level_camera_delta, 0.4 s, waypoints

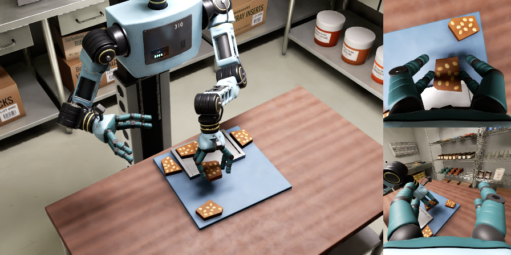R -148 969 977, 94 7 -34, -35 10 -93, 112, tips 19 -66 131, 19 66 131, -19 66 131, -19 -66 131. L 79 1149 1016, 11 91 -40, -96 0 -27, 66, tips 19 41 131, 19 -41 131, -19 -33 132, -19 34 132. Base. Camera 1236, 0 69 73, 100 -1 0

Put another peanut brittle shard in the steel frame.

R500500500500500500500 L445509563500491500501t500500500i500500500m500508499r500493499 B500500500
